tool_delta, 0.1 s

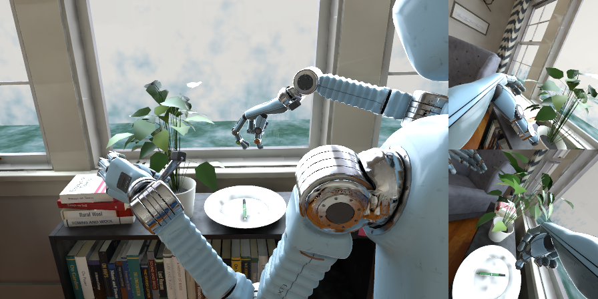R 76 339 923, 5 100 -2, -90 5 44, 29, tips 16 67 127, 25 112 128, 6 112 128, -9 63 72, -21 60 63. L -206 318 709, 29 43 85, 89 21 -41, 108, tips 16 -23 126, 25 -155 127, 6 -155 127, -11 -156 122, -28 -156 103. Camera 586, -1 36 93, 100 3 0

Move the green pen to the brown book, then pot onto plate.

R505516526499499487501t500499500i500500500m500500500r499500499l501500500 L484501527507512489500
